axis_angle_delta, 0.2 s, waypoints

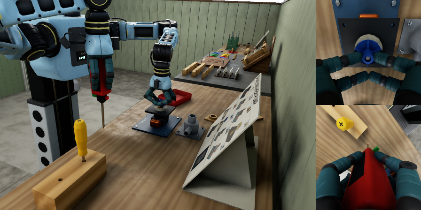R 379 -270 1122, -1 3 -100, -71 71 3, 17, tips 19 -16 129, 19 17 130, -19 18 130, -19 -17 130. L 422 47 944, -2 0 -100, 100 -1 -2, 13, tips 19 14 109, 19 -16 109, -19 -6 108, -19 7 108. Base. Camera 762 -772 1326, -36 85 -39, 91 41 5

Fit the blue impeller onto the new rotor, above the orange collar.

right position: 0.1 0.0 0.1; rotation: 0.62 0.25 0.75 0.8; gripper: 0.3; thumb: -0.1 2.8 -1.7; index: 0.2 -4.2 -3.2; middle: 0.0 -4.3 -3.1; ring: 0.0 4.3 -3.2
left position: 0.0 0.1 1.2; rotation: -0.94 0.34 0.04 0.1; gripper: 2.7; thumb: 0.0 0.9 0.0; index: 0.0 -0.8 0.0; middle: 0.0 -1.2 0.0; ring: 0.0 1.1 0.0
base: 0.0 0.0 0.0
